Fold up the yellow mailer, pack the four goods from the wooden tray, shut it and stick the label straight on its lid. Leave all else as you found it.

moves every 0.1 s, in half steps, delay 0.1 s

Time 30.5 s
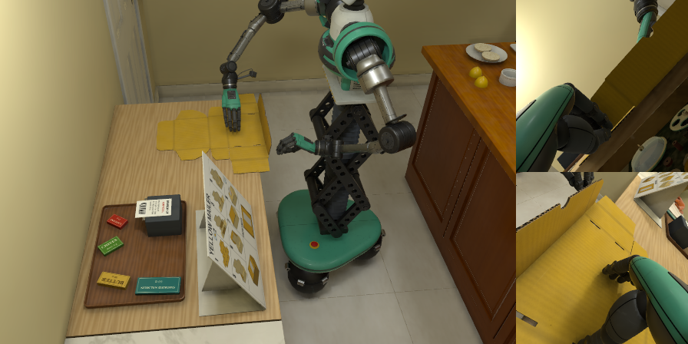C541 R474806682500600497515498401096t515489623i521606624m504606625r487607622l472604602e511719766 L518805632415553490553582480000t515457624i521449626m504451625r488449622l472447609e611747578

hold
Rt502502500m501494502
hold
Rt502502500
Rm501494502
Rt502502501
hold
Rt502503501m500494502
hold
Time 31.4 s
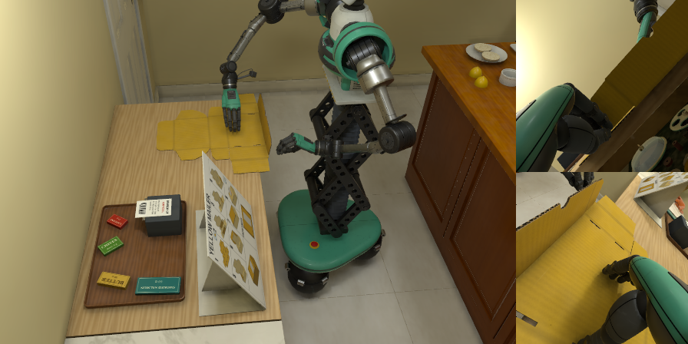C541 R474806682500600498515498401096t516490623i521606624m504606625r487607622l472604602e511719766 L518805632415553490553582480000t515457624i521449626m504451625r488449622l472447609e611747578

Rt502502500
hold
hold
Rt502502501
hold
hold
hold
Rt502502500
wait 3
Rm501494502
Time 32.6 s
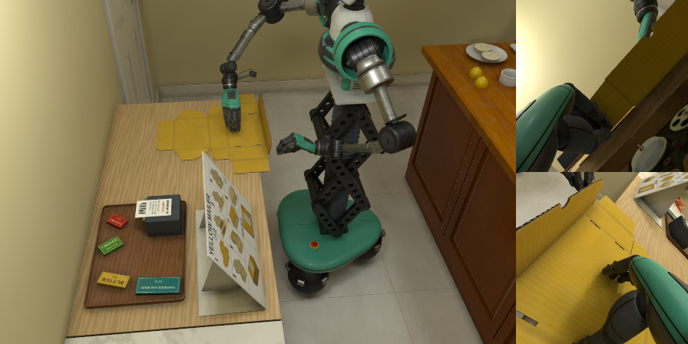C541 R474806682500600498515498401096t516490622i521606624m504606625r487607622l472604602e511719766 L518805633415553490553582480000t515457624i521449626m504451625r488449622l472447609e611747578

hold
hold
Rm501494501
hold
hold
Rt501502501
hold
Rm501494502
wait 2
Rt501502500m501495503
hold
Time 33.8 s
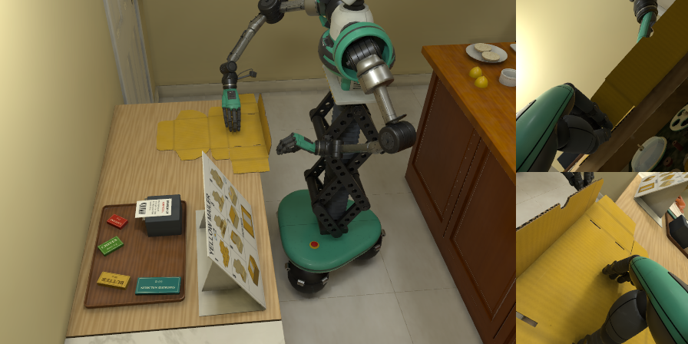C541 R474806682500600498515498401096t516490623i521606624m504606625r487607622l472604602e510719766 L518805632415553490553582480000t515457624i521449626m504451625r488449622l472447609e611747578

hold
Rt501503501
hold
Rm500494502
hold
Rt501502500
Rm500494501
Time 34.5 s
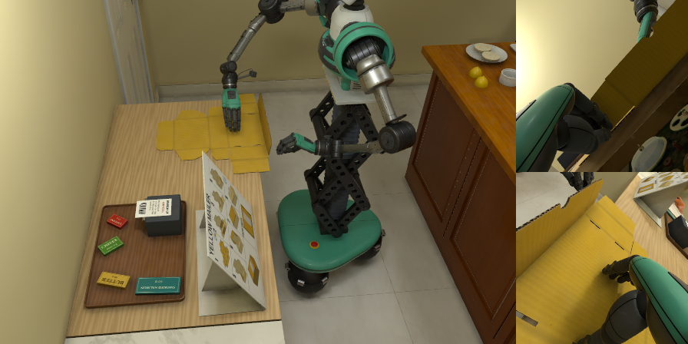C541 R474806682499600497515498401096t515490623i521606624m504607626r487607622l472604602e511719766 L518805633415553490553582480000t515457624i521449626m504451625r488449622l472447609e611747578

hold
Rt501503501
hold
hold
Rm501495502
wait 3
Rt501502500
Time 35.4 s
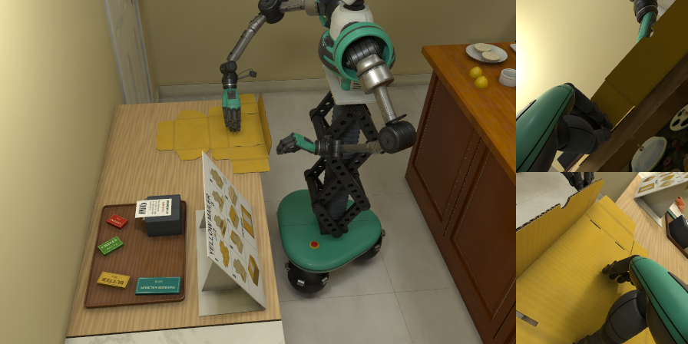C541 R474806682500600498515498401096t515490623i521606624m504607625r487607622l472604602e511719766 L518805633415553490553582480000t515457624i521449626m504451625r488449622l472447609e611747578

hold
hold
Rm501494502
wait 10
Rm501493502
hold
hold
hold
hold
Rt500502500
hold
hold
hold
hold
hold
hold
Rm500493503
hold
hold
hold
hold
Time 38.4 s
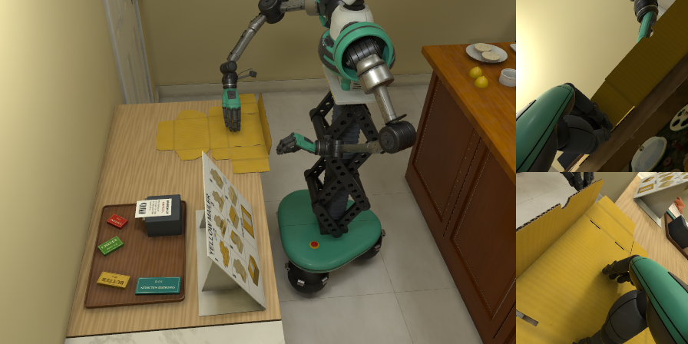C541 R474806682500600497515497401096t515490622i521606624m504607626r487607622l472604602e511719766 L518805633415553490553582480000t515457624i521449626m504451625r488449622l472447609e611747578

hold
Rm501492502
hold
Rm501492501
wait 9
Rt501502501
hold
hold
hold
L476496498498502496500
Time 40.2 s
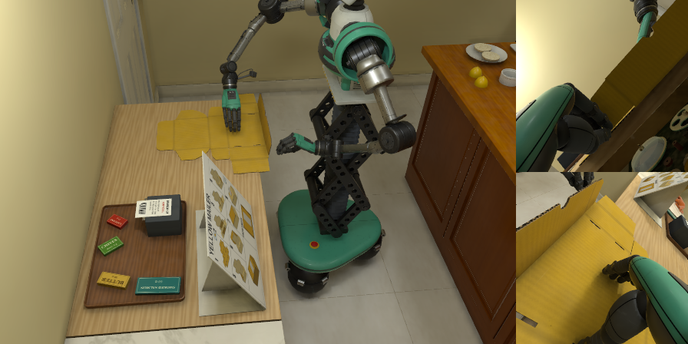C541 R474806682500600498515498401096t515489622i521606624m504606625r487607622l472604602e511719766 L518805632415553490553582480000t515457624i521449626m504451625r488449622l472447609e611747578

L454490494497506494500
Rm501493503 L447486491495516487500
L453484492492524483500
Rt501502500 L457484492490528481500
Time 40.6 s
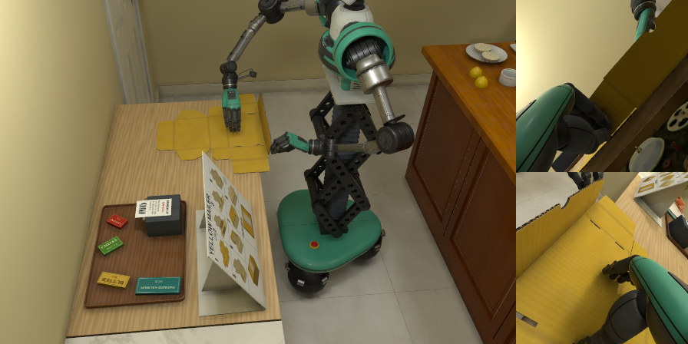C541 R474806682500600498515498401096t515490622i521606624m504606625r487607622l472604602e511719766 L511803631418556494556579475000t515457624i521449626m504451625r488449622l472447609e608745575

Rm501493502 L460484494492528481500
L464486499494530481500
L468488501494528479500
Rm501493502 L469490505498526476500
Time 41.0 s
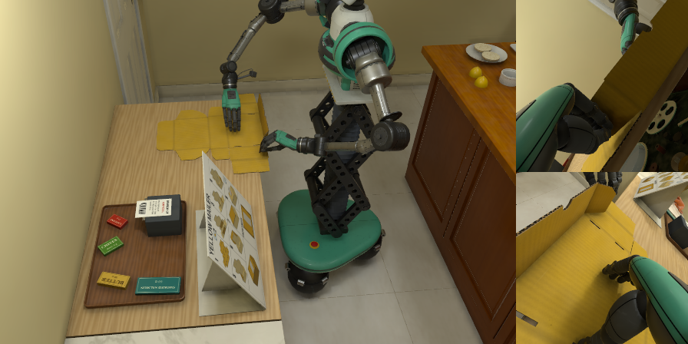C541 R474806682499600497515497401096t515490622i521606624m504606626r487607622l472604602e511719766 L504801631426567506559569458000t515457624i521449626m504451624r488449622l472447609e600737566

L471492507504522474500
L471492507507518471500
L473494508507518469500
L475494512511516469500
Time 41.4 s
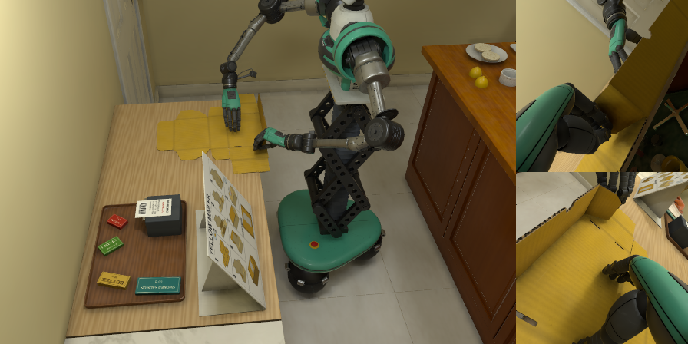C541 R474806682499600497515497401096t516490622i521606624m504606626r487607622l472604602e511719766 L498799633442579518563558449000t515457624i521449626m504451625r488449622l472447609e594731562

L477494512513514469500
L477494514513514469500
Rm501493501 L478494516513512471500
L480496518511510473500
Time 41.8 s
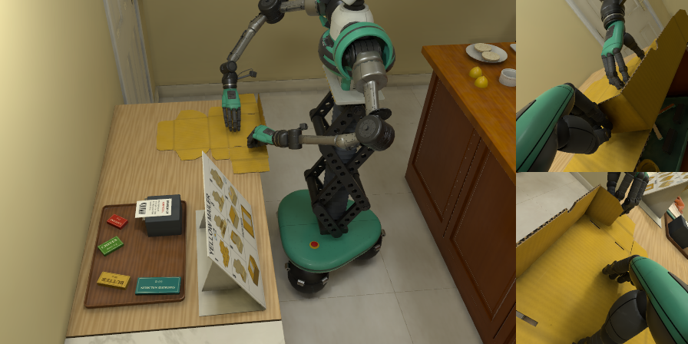C541 R474806682499600497515497401096t516490622i521606624m504606626r487607622l472604602e511719766 L495799636464588531569548445000t515457624i521449626m504451625r488449622l472447609e584728559

L482498520508508475500
L482498522508506477500
L487500531508506479500
L492502539506506476500
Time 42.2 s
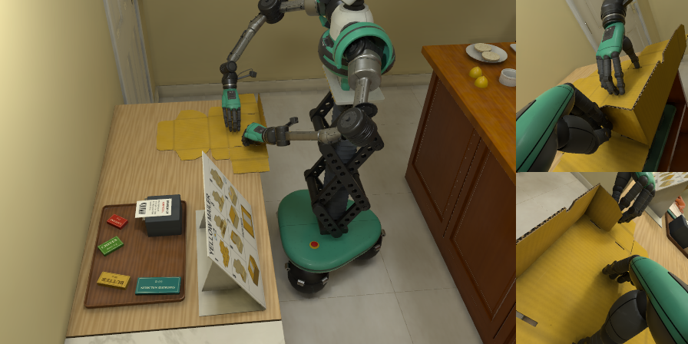C541 R474806682500600498515498401096t516490622i521606624m504606625r487607622l472604602e511719766 L492798641483590540573538444000t515457624i521449626m504451625r488449622l472447609e570722558

L498504544504506474500
Rm501493502 L506506547502506474500
L518510546502506474500
L524510540502506474500e454486520
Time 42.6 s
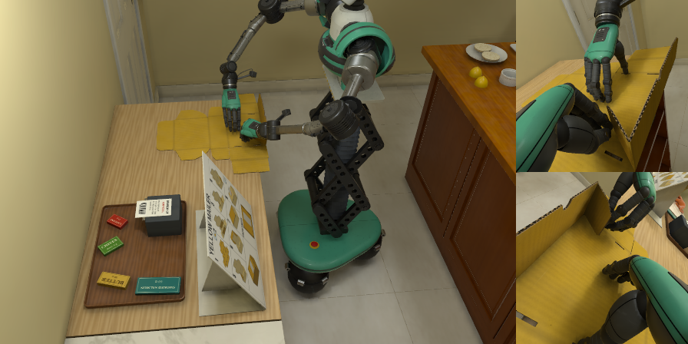C541 R474806682500600498515498401096t516490622i521606624m504606625r487607622l472604602e511719766 L493799650501590543577527442000t515457624i521449626m504451625r488449622l472447609e556716561

Rm500493503 L522508526502504480500
hold
hold
Lt502491496i499507497m500502499
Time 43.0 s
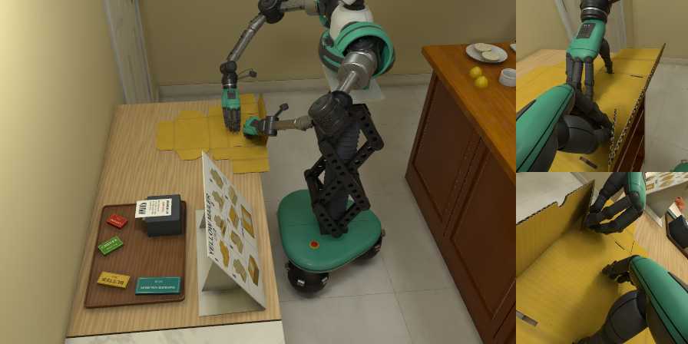C541 R474806682500600498515498401096t516490622i521606624m504606625r487607622l472604602e511719766 L497800656514589544578517440000t515457624i521449626m504451625r488449622l472447609e549714564

Lt501496499i499504499m500501500
hold
hold
L498500500500500498500i500505498m500501499
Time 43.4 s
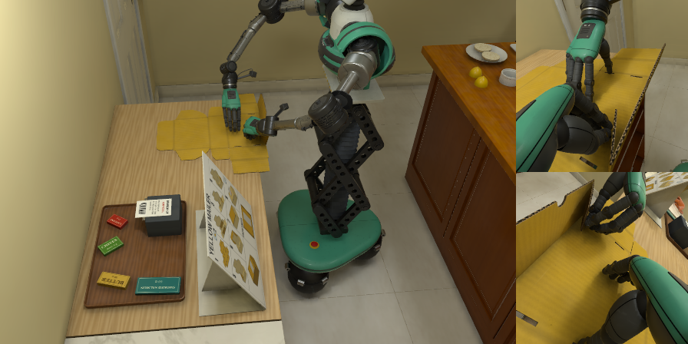C541 R474806682500600497515497401096t516490622i521606624m504606626r487607622l472604602e511719766 L497800656514589544578517440000t514458624i521448626m504451625r488449622l472447609e549714564

hold
Rm501493502 Lt501494498i500505498
Lt502490496i499507497m500502499
Lt502488496i499508497
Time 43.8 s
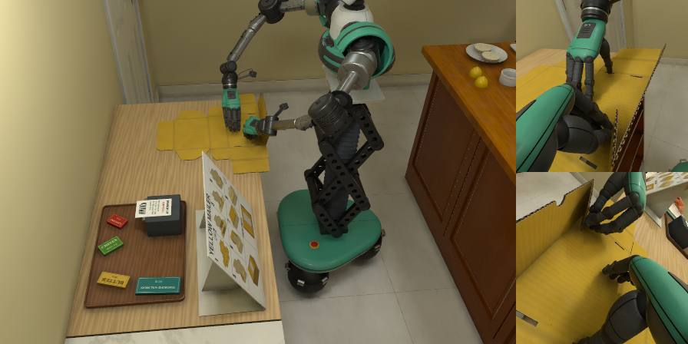C541 R474806682500600497515497401096t516490622i521606624m504606626r487607622l472604602e511719766 L497800656515588544578517440000t514458624i521449626m504451625r488449622l472447609e549714564

Lt502492497i499506498
Rm501493501 Lt501496499i500504499m501501500
Lt501495498i500505498
Lt501496499i500505498
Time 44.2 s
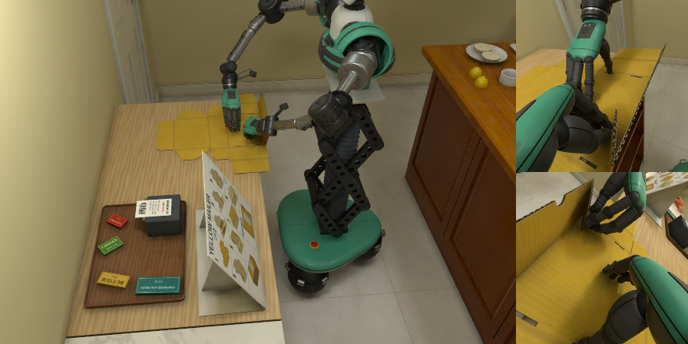C541 R474806682500600497515498401096t516490622i521606624m504606625r487607622l472604602e511719766 L497800656515588544578517440000t514457624i521448626m504450625r488449622l472447609e549714564

Lt501496499
Lt501495498
hold
Rm500493502
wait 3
Rm501493503
hold
hold
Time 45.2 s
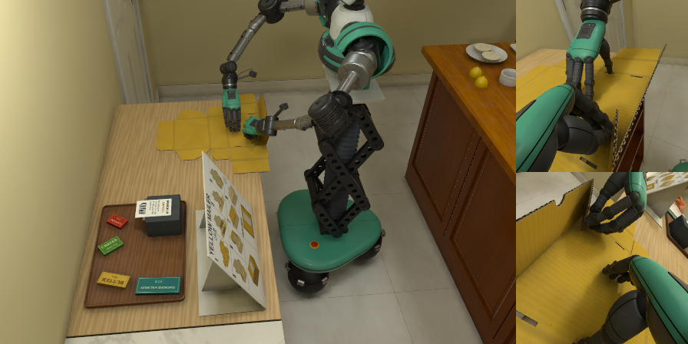C541 R474806682500600498515498401096t516490622i521606624m504606625r487607622l472604602e511719766 L497800656515588544578517440000t514457624i521449626m504450625r488449622l472447609e549714564

Rt501502500
hold
hold
Rm500493502
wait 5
Rm500493501
hold
hold
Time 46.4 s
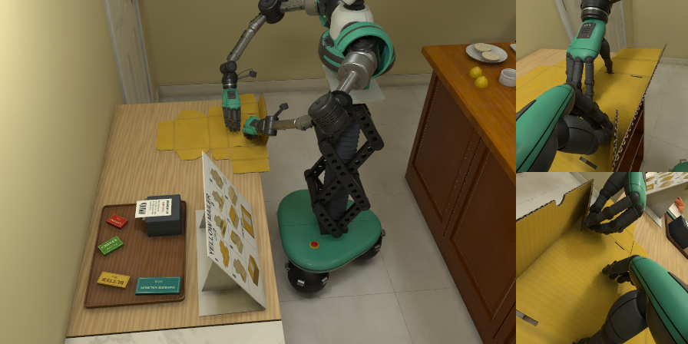C541 R474806682500600497515498401096t516490622i521606624m504607625r487607622l472604602e511719766 L497800656515588544578517440000t514457624i521449626m504450625r488449622l472447609e549714564

hold
Rm501493502
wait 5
Rm501493503
hold
hold
hold
Rm500492502
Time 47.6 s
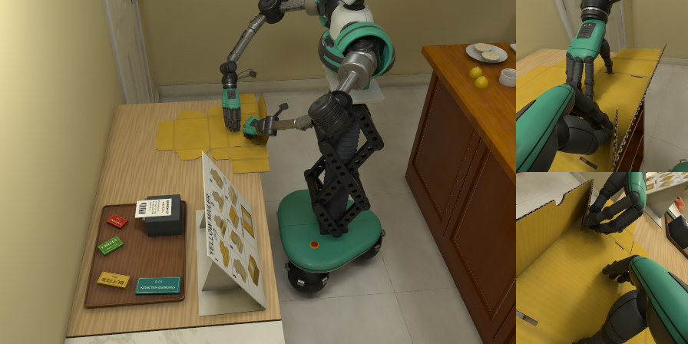C541 R474806682500600497515497401096t516490622i521606624m504606625r487607622l472604602e511719766 L497800656515588544578517440000t514457624i521449626m504450625r488449622l472447609e549714564

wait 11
Rm501492501
hold
hold
hold
Rt501502501
hold
hold
Rm500493503
hold
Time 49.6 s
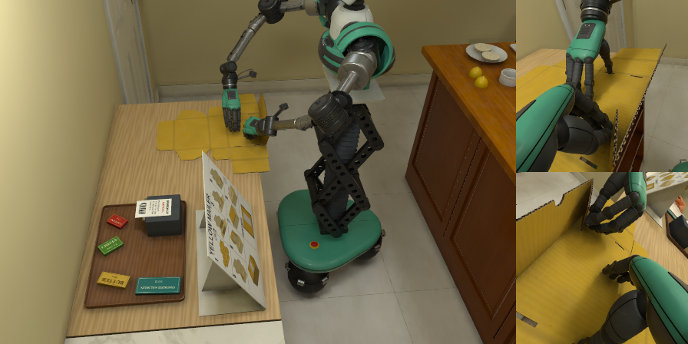C541 R474806682500600498515498401096t516490622i521606624m504606625r487607622l472604602e510719766 L497800656515588544578517440000t514457624i521449626m504450625r488449622l472447609e549714564

hold
hold
Rm501493502
hold
hold
hold
Rm501494502
hold
hold
hold
hold
Rm500494502
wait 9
Rm501494501
hold
hold
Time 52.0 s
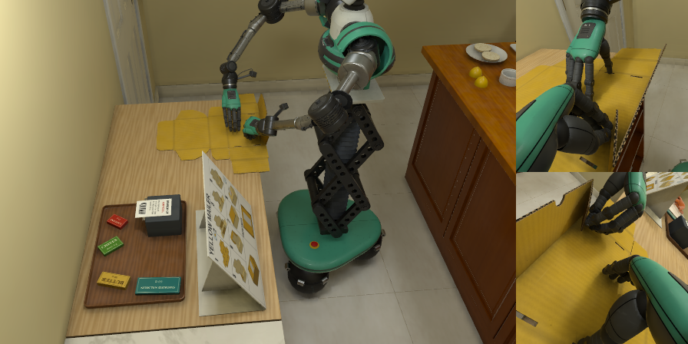C541 R474806682500600498515498401096t516490622i521606624m504606625r487607622l472604602e511719766 L497800656515588544578517440000t514457624i521449626m504450625r488449622l472447609e549714564

Rm501495502
hold
hold
hold
hold
hold
hold
hold
hold
hold
Rm500495502
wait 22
Rm501495503
hold
hold
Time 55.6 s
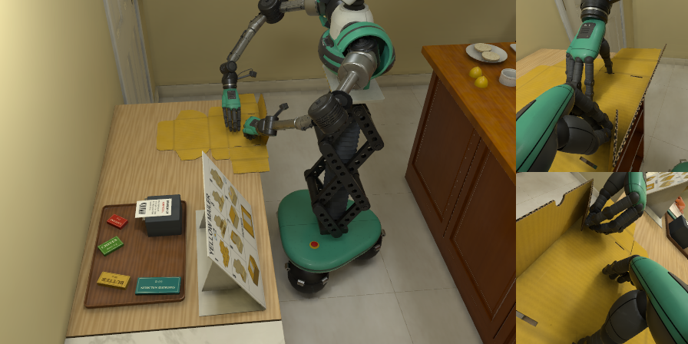C541 R474806682500600498515498401096t516490622i521606624m504606626r487607622l472604602e511719766 L497800656515588544578517440000t514457624i521449626m504450625r488449622l472447609e549714564

Rt501501500m500495502
hold
Rm500495501
hold
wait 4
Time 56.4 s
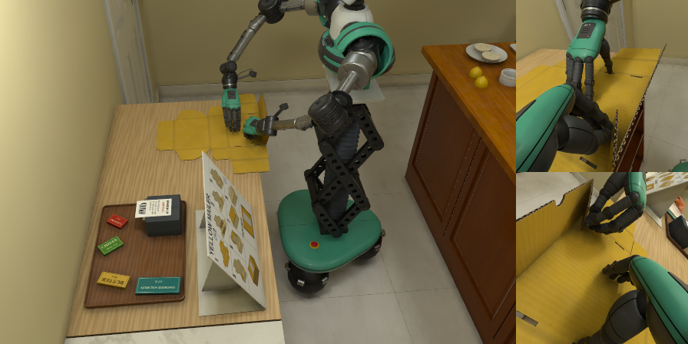C541 R474806682500600498515498401096t516490622i521606624m504607625r487607622l472604602e511719766 L497800656515588544578517440000t514457624i521449626m504450625r488449622l472447609e549714564

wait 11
Rm501495501
Rt502501500
hold
L496494500
L486472499
Rm500494502 L478452498
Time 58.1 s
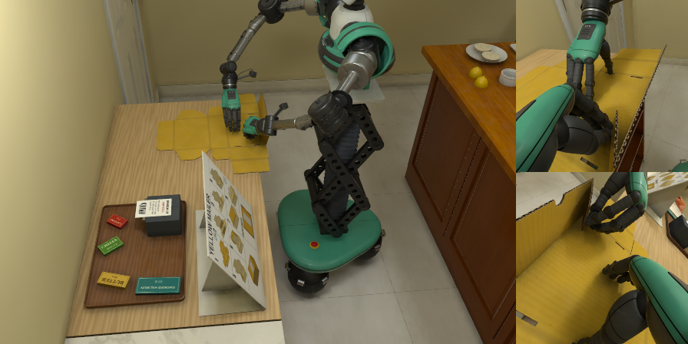C541 R474806682500600498515498401096t516490622i521606624m504607625r487607622l472604602e511719766 L497799656515588544578517440000t514458624i521449626m504450625r488449622l472447609e549714564

L480442496t501493498i499505498m500502499
R503512508 L484442497m500501499
R499488514e496482504 L486450499498498500500t501497499i499502499m500499499r500498500l500498500
R492462525504502496500e499468516 L487464505496496500500t501502500i500498500m500496500r500496500l500496500
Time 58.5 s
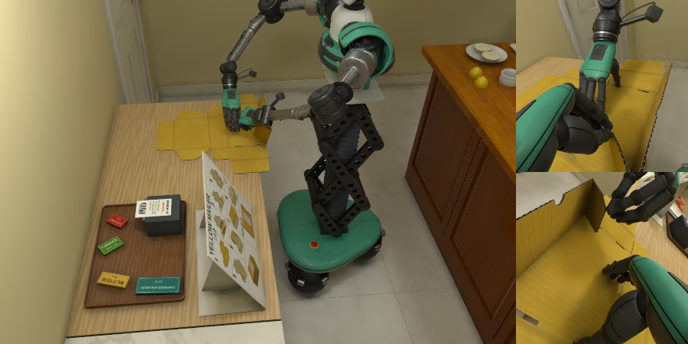C541 R474806683500600498516498401096t517491622i521606624m504607625r487607622l472604602e511719766 L493787655515589544578517440000t514457624i521449626m504450625r488449622l472447609e548705563

R480436538501510490500t499498501m500498501e505462531 L489486513492492501500t501510501i500488501m500488501r500489500l500492500
R479430550498516484500t498497501m500504499e513468537 L491504513488490503500t501505501i500496500m500495501r500496500l500496500e439422553
R481442548498516484500m500505499 L489510509488490503500t500508500i500493499m500493500r500493500l500493500e456450538
R486454541497512486500 L491510505488490501500t500510500i500492499m500491500r500491500l499490500e478482520
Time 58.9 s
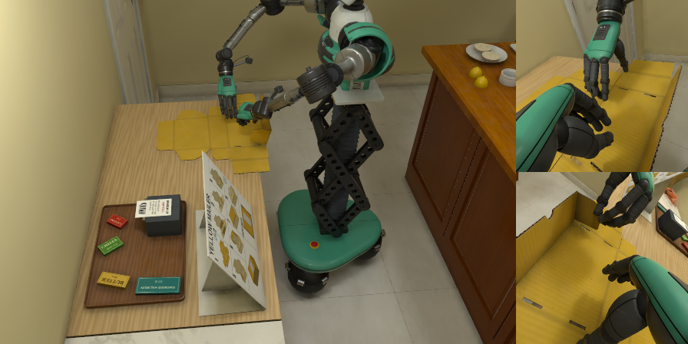C541 R471793691508600498507497400096t516488623i521606624m504604626r487607622l472604602e512712772 L491785657511591539581514444007t515464625i521441626m504442626r488441622l472441609e539691569

R489462535497512486500t499500500 L496512504490492499500t500511500i500490500m500489500l499489500e482494516
R486458537498514484500 L497512506490492501500t500502500i500499500m500499500r500499500l501499500e480494520
R479444552496520480500 L493514511488490503500t500503500i500498500m500498500r500498500l501497500e473492528
R476432568494524475500 L493518515486488501500t500502500i500498500m500498500r500497500e466490537
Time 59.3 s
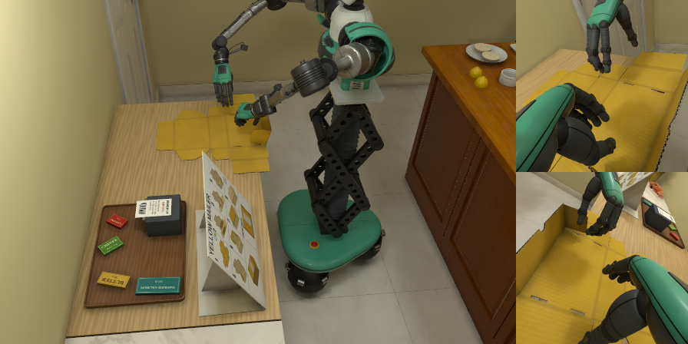C541 R468784699518598494497495400096t515488623i521606624m504606626r487607622l472604602e514709777 L489788658508594533585511448022t515472624i521435625m504435626r488434622l472432610e535688573

R475428570495526471500 L490516517484486500500t500509500i500490500m500491500r500490500l500490500e464488543
R478444558495526469500 L491518515482486502500t500502500i500498500m500498500r500498500l500498500e463490547
R483466537497524470500 L491520515484486502500t500506500i500495500m500495500r500495500l500495500e466496545
R486488517501522468500 L489520513484486502500t500502500i500498500m500498500r500499500l500499500e470506539
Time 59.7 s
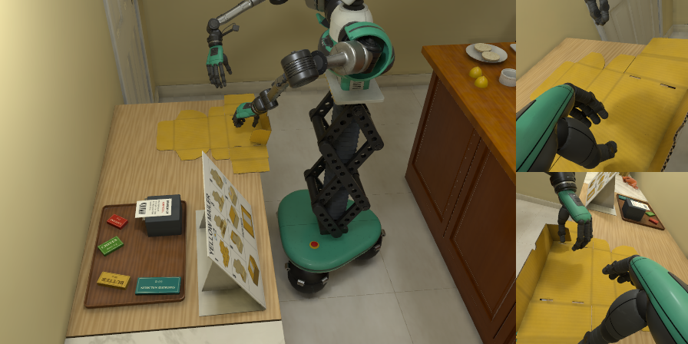C541 R464771712536592485476493403096t515488623i521606624m504606626r487607622l472604602e518705783 L487792661504597522590506456033t515477624i521429625m504429626r488428622l472426610e528686582

R489500507501522468500 L489518513484486502500t500508500i500492500m500492500r500492500l500492500e475510534
R489504505501524468500 L489518515484486502500t500502500i500498500m500498500r500498500l500498500e474514538
R491506507501524468500e493522487 L490518517484486502500t500506500i500494500m500494500r500494500l500494499e477520534
R491504509501522470500e495526487 L490518517484486502500t500502500i500498500m500498500r500498500l500498499e479526530
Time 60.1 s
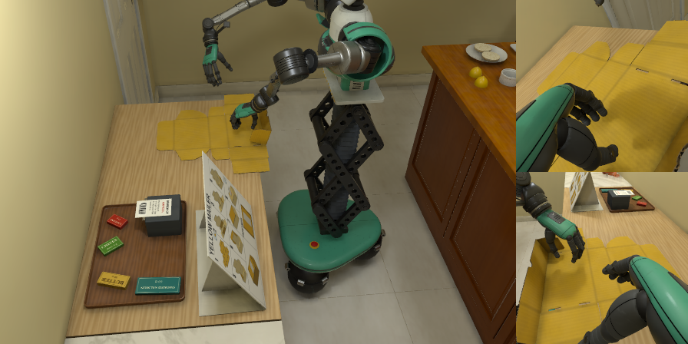C541 R462770714554581478460502409096t515488623i521606624m504606626r487607622l472604602e516706780 L484796663501599511594503465044t515482624i521424625m504424626r488423622l472421610e522688590

R491504507499522470500e495526487 L491520513484488500500t500507500i500493500m500493500r500493500l500493500e481526528
R491504507499522470500e499524490 L495522510488490501500t500502500i500499500m500499500r500498500l500498500e487526527
R493506507501522468500e499528490 L501524506492494501500t500507500i500494500m500494500r500494500l500494500e493530513
R493502507501524468500e501522492 L506524503t500510500i500490500m500490500r500490500l501493499e496534500
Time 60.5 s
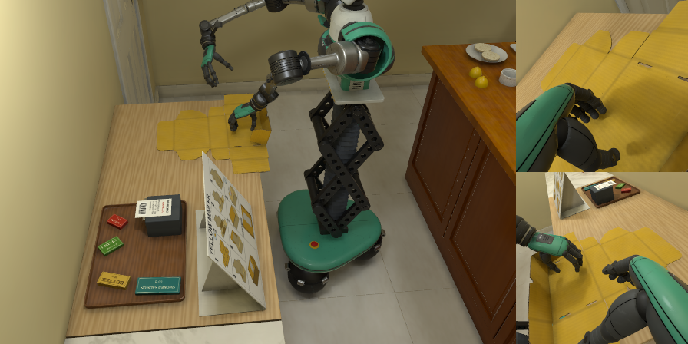C541 R460770715566568468447512416096t515488623i521606624m504606626r487607622l472604602e515712778 L483801665500600501596500473054t515487624i521419625m504419626r488418622l472416609e518693596

R493504507501524468500e499520492 L508528501t500515500i500485500m500485500r500485500l501489497e503536494
R491504507499522470500e499520490 L510524501500500504500t500517500i500483500m500483500r500483500l500489496e507538491
R493504507499522470500e501522492 L510512501499500514500t501516498i500488499m500484499r500485499l499488494e510544483
R493504507501524468500e505522494 L510508499498500522500t501512497i500491498m500484499l499490495e514552477
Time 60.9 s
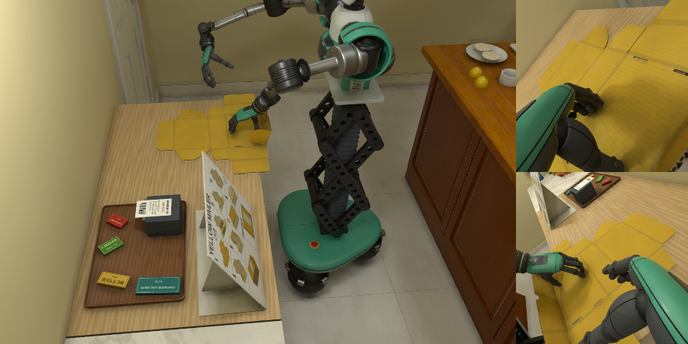C541 R459771716574551456438526426096t515488623i521606624m504606626r487607622l472604602e515716776 L484804666497600500596503474087t514504625i521400626m504403626r488400622l473404607e518700595

R493506507501524468500 L510504497497500528500t501510497m500489499l500494497e520560476
R493504507499522470500 L512504497497500530500t503509497r500498500e522562478
R495504508499522470500e506520499 L512502497497500530500t502506498i500495498e522560482
R495504508501524468500 L512502497497500532500i500495498m500501500e523560486
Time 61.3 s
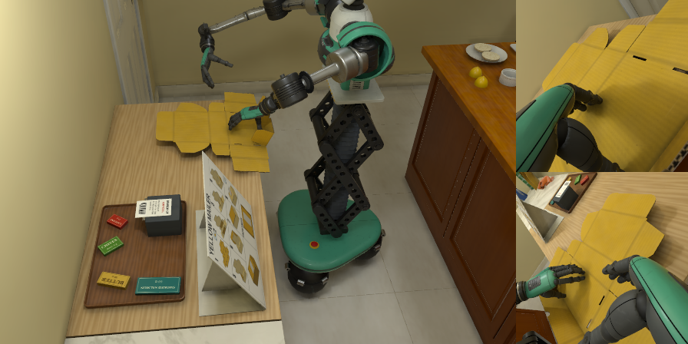C541 R458771718575534443434541437096t515488623i521606624m504606626r487607622l472604602e516720775 L485804666478598497594520473096t515513622i521398625m504389625r487393621l472396603e521710591

R493504507501524468500 L512502499497502532500t502503499i500495498m500504500e523558490
R493502507499524470500e510516505 L510502499499502530500t503502499i500494498e523552492
R495506508499522470500 L506504499500500518500t503501500m500504501e514534497
R495506508499522470500 Lt503500500i500497499m500504501
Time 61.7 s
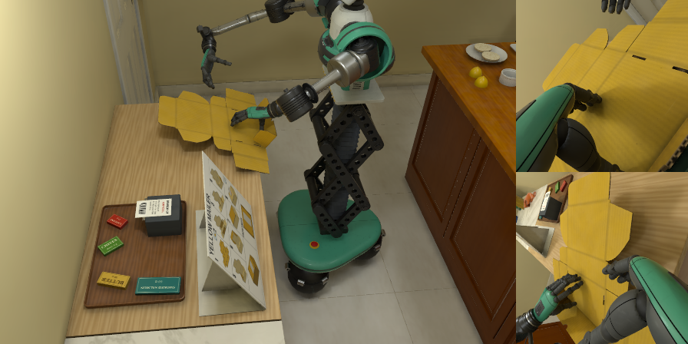C541 R456771719569517430435556449096t515488623i521606624m504606626r487607622l472604602e518724775 L486802666459591496588538472096t516515622i521394624m504391624r487393621l472396602e526721588

R491510509499524470500 Lt503499500i500501500
R489516513499524468500e508518499 Lt504498501i500502501
R487520515497522468500e507522489 Lt503497501
R486524517497522470500e505526486 Lt503496501m500502501
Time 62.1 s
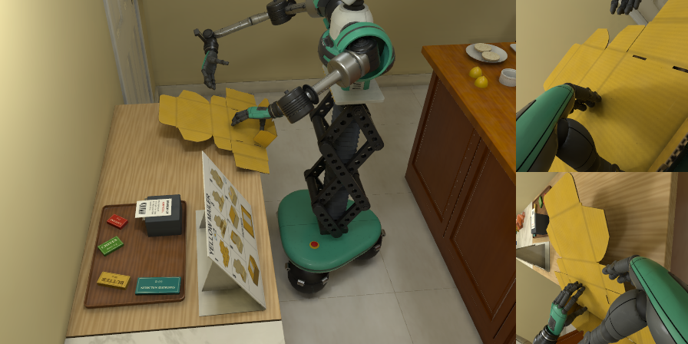C541 R454773721558501419442571459096t515488623i521606624m504606626r487607622l472604602e520726776 L486802666459591496588539473096t516514622i521394624m504393625r487393621l472396602e527722588

R484526517497524470500 Lt504495501
R486526517497524468500
R484524517497522468500 Lt504494501m500503500
R484526517497522470500 Lt504495501
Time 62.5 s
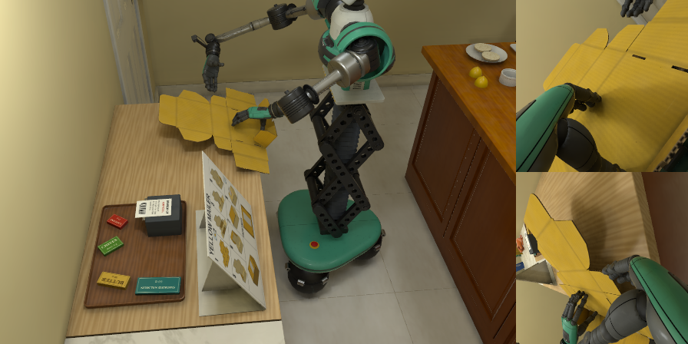C541 R451778724542488410453582467096t515488623i521606624m504606626r487607622l472604602e520731774 L487802666459591496588538472096t516513622i521394624m504393625r487393621l472396602e527722588

R485526515499524470500
R484526517499524470500e509518493 Lt502496501
R484524517497522470500e507520489
R487522515497520472500e505514492
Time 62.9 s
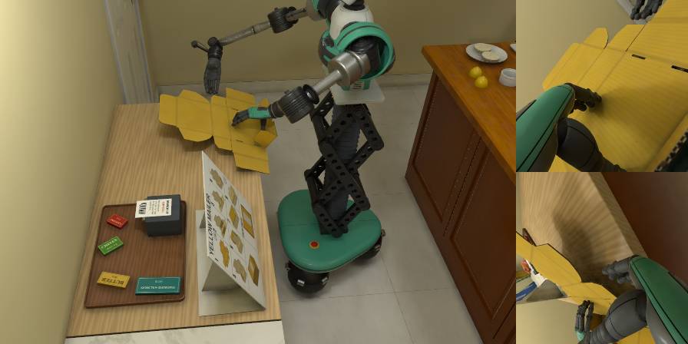C541 R447782727523479405467590472096t515488623i521606624m504606626r487607622l472604602e521734772 L487802666459591496588538472096t517513622i521394624m504394625r487393621l472396602e527722588

R491514509500514482500e504506500 Lt502496501
Re502502502
R498500500 Lt502495501m500502501
hold
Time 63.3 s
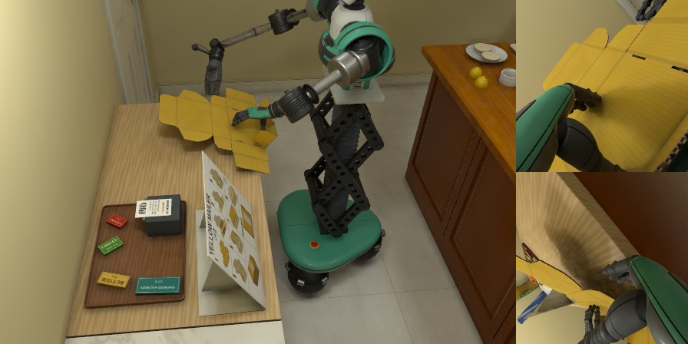C541 R445785729512477404475593474096t515488623i521606624m504606626r487607622l472604602e522736771 L487802666459591496588538472096t516513622i521394624m504394625r487393621l472396602e527722588

hold
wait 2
R496502500
Lm501502501
hold
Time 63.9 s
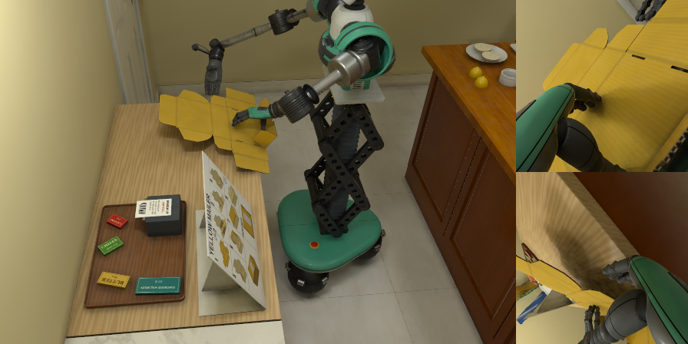C541 R445785729513477404475593474096t515488623i521606624m504606626r487607622l472604602e522736771 L487802666459591496588538472096t516512622i521394624m504394625r487393621l472396602e527722588

hold
Lm501502500
hold
Lt502495501
hold
Lm500502500
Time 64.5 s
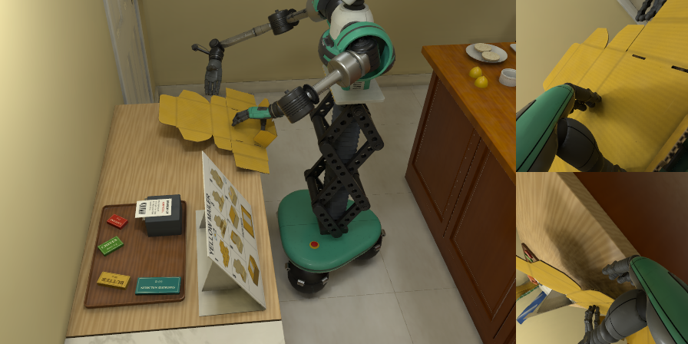C541 R445785729513477404475593474096t515488623i521606624m504606626r487607622l472604602e522736770 L487802666459591496588538473096t516512622i521394624m504394625r487393621l472396602e527722588

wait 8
Lm500502501
hold
hold
hold
hold
hold
Lt501495501
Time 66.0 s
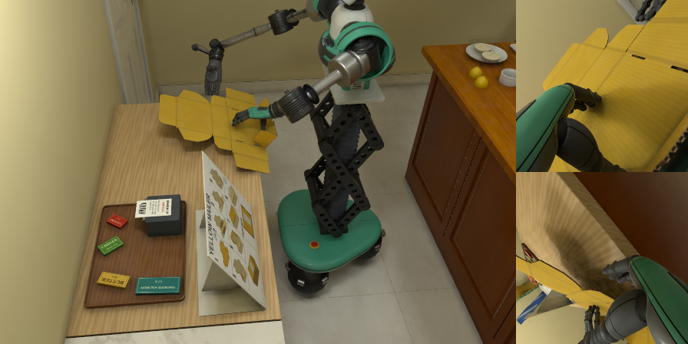C541 R445785729513477404475593474096t515488623i521606624m504606626r487607622l472604602e522736770 L487802666459591496588538473096t516512622i521394624m504394625r487393621l472396602e527722588

hold
hold
hold
hold
hold
hold
hold
Lm501501500
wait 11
Lm500502500
hold
Lt500495501
hold
hold
hold
Lm500502501
hold
hold
Lm501502501
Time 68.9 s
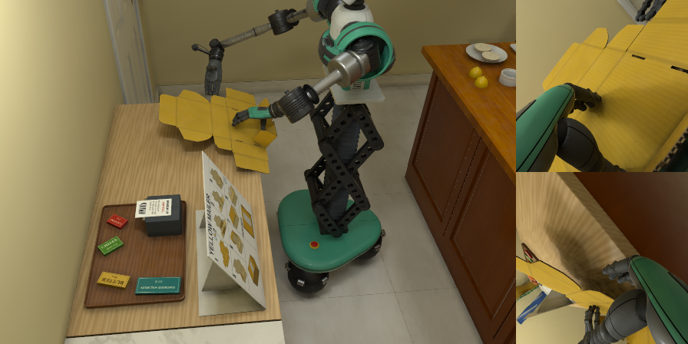C541 R445785729513477404475593474096t515488623i521606624m504606626r487607622l472604602e522736770 L487802666459591496588538473096t516512622i521394624m504394625r487393621l472396602e527722588

hold
hold
hold
hold
hold
hold
hold
hold
hold
Lm500501500
Lt500495501
hold
hold
Lm501501500
hold
hold
hold
hold
hold
hold
hold
hold
hold
hold
hold
hold
hold
Lt499495501
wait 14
Lm500501501
hold
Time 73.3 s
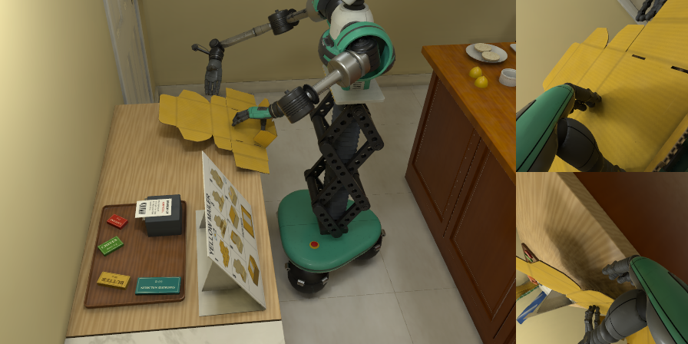C541 R445785729513477404475593474096t515488623i521606624m504606626r487607622l472604602e522736770 L487802666459591496588538473096t515512622i521394624m504394625r487393621l472396602e527722588

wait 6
Lm501501500
hold
R499500494
R503498466500500502500
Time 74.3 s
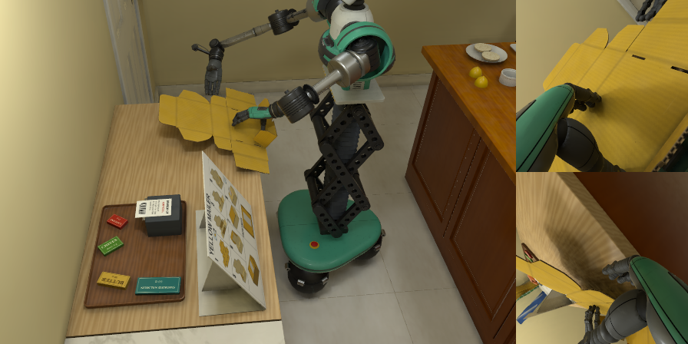C541 R445785729513477404475593474096t515488623i521606624m504606626r487607622l472604602e521736770 L487802666459591496588538473096t515512622i521394624m504394626r487393621l472396602e527722588

R508498438500500504500
R509498429 Lm501501500
R506498432
R506500434
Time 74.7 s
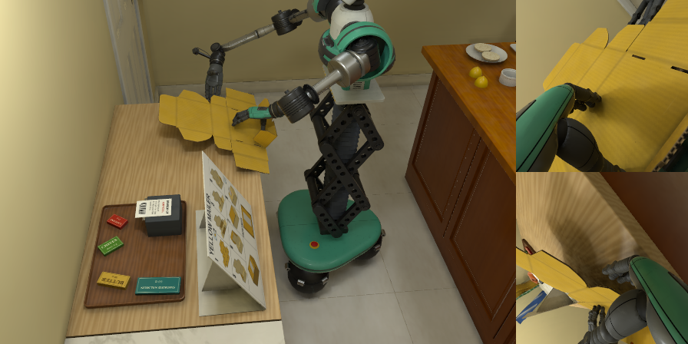C541 R447784716513477404473593474096t515488623i521606624m504606626r487607622l472604602e525738774 L487802666459591496588538473096t515512622i521394624m504394625r487393621l472396602e527722588

R506500434e500504498 Lm500501500
R504502434e497502494
R505502442500500502500 L492508497500502502500
R509506465499498512500 L490512497501500490500
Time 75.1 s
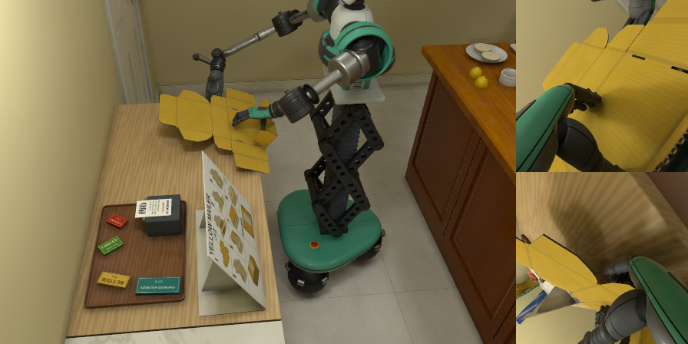C541 R449784702513477404473593474096t515488623i521606624m504606626r487607622l472604602e526739773 L487802666459591496588538473096t515512622i521394624m504394625r487393621l472396602e527722588

R511508489498498524500 L488514497502500478500
R512510501497498528500 L486518497502500474500
R514510503499496528500 L486520497505500472500
R512510501499496530500 L486522497505500472500
